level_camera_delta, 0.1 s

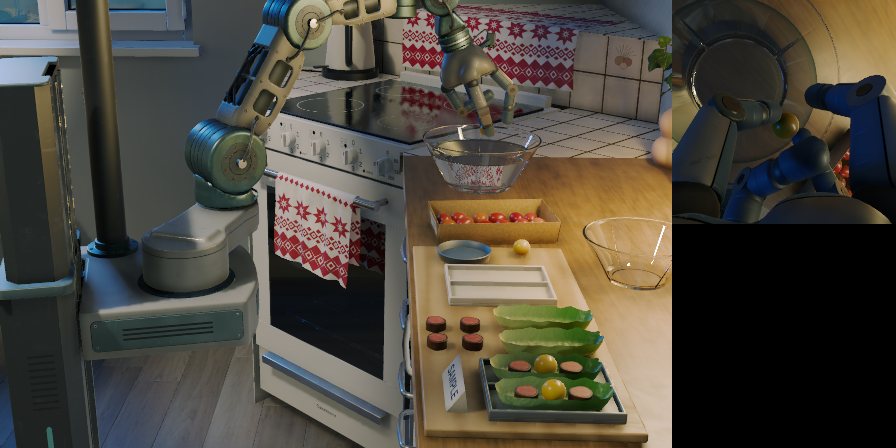R 286 429 1789, 38 92 0, 0 0 -100, 23, tips 0 -16 157, 39 0 158, 0 25 159, 23 0 98. Base. Camera 566, 0 33 94, 100 0 0

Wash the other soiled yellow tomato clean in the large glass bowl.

R504499449500516501485t500502500i500500500m500496498r500500500 B500500500
